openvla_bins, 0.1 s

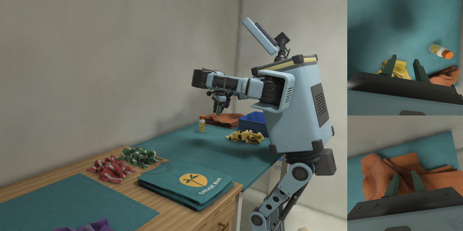R 380 -22 2251, -35 80 48, 63 -17 76, 34. L 277 -20 1737, -10 93 36, -26 -37 89, 46. Base. Camera 1381, 2 -97 -24

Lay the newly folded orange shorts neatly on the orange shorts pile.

128 133 129 128 128 128 79 128 128 128 128 128 128 106 128 128 128
